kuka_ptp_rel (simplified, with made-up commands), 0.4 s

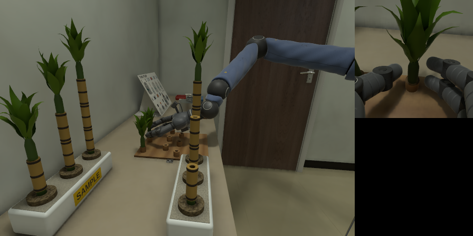R joints 106 35 -125 103 -23 -49 -134, 1020 -146 54, 91 5 -41, 6 -100 0, 34, tips 0 -29 176, 15 28 178, -15 27 178. Torso joints 463. Base. Camera 796 566 344, 15 -94 -29, -99 -16 1

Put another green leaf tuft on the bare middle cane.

PTP_REL {A1 -0.03, A2 -0.13, A3 0.07, A4 -0.16, A5 -0.09, A6 0.07, A7 0.07}
GRIP(30.5)
SET_thumb({thumb_x 0.0, thumb_y 3.1, thumb_z 0.0})
SET_index({index_x 0.0, index_y -3.1, index_z 0.1})
SET_middle({middle_x 0.0, middle_y -2.7, middle_z 0.1})
